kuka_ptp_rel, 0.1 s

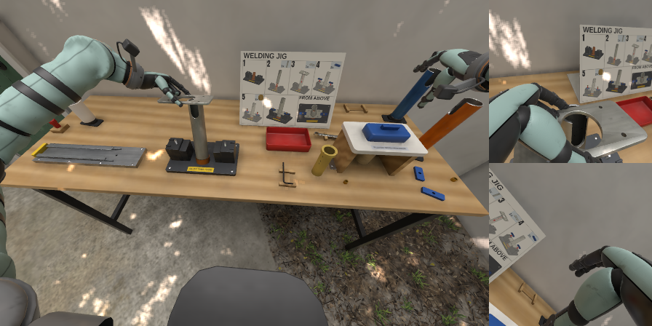R joints 42 65 3 115 70 -97 61, 560 -376 1146, 46 -12 -88, 88 -5 47, 79, tips 13 -7 104, 17 85 106, 3 85 105. L joints 65 71 -40 88 124 -69 69, 584 224 1075, -16 -75 -65, -97 -2 26, 48, tips 12 2 105, 12 -79 106, 5 -38 53. Torso joints 236. Base. Head 5 45. Camera 144 7 1353, 61 6 -79, 8 -100 -1

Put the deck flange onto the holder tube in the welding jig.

R: GRIP(79.7)
L: PTP_REL {A1 1.25, A2 -2.14, A3 -0.36, A4 -3.35, A5 -0.01, A6 -0.90, A7 -1.25}
L: GRIP(33.1)
